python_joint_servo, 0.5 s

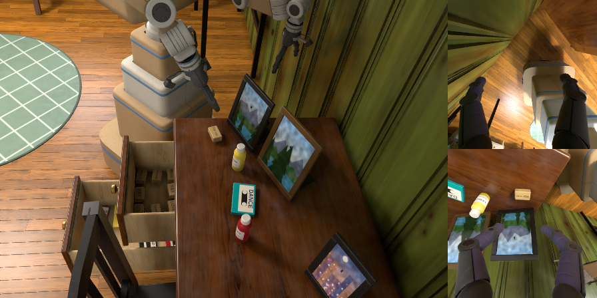R joints -48 143 28 98 -24 27 4, 478 -275 922, 20 37 -91, -88 48 0, 66, tips 0 -42 146, 0 41 146. L joints 25 2 -14 90 19 -113 85, 424 244 737, 0 0 -100, 0 -100 0, 126, tips 0 75 146, 0 -74 147. Torso joints 443. Camera 1013 -960 1709, -37 54 -76, 77 64 8
right.servo_j([-0.833, 2.490, 0.491, 1.709, -0.412, 0.476, 0.068])
right.gripper.move(0.066)
right.move_thumb(0.000, -0.042, 0.146)
right.move_index(0.000, 0.041, 0.146)
left.servo_j([0.441, 0.038, -0.240, 1.570, 0.327, -1.974, 1.476])
left.gripper.move(0.126)
left.move_thumb(0.000, 0.075, 0.146)
left.move_index(0.000, -0.074, 0.147)
torso.move(0.443)

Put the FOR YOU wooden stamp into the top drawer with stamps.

right.servo_j([-0.786, 2.489, 0.469, 1.731, -0.400, 0.477, 0.077])
right.move_index(0.000, 0.041, 0.147)
left.servo_j([0.453, 0.049, -0.254, 1.602, 0.344, -1.996, 1.474])
torso.move(0.392)
